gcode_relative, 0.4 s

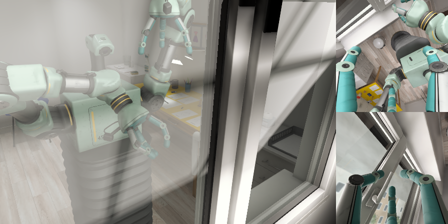R 433 -8 1303, 68 27 -68, -44 89 -8, 42, tips 0 -29 147, 25 14 146, -25 15 146. L 291 118 1556, 0 0 -100, 0 -100 0, 142, tips 0 82 147, 71 -41 147, -71 -41 147. Camera 943 -344 1678, -74 54 -39, 59 81 1

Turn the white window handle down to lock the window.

M2
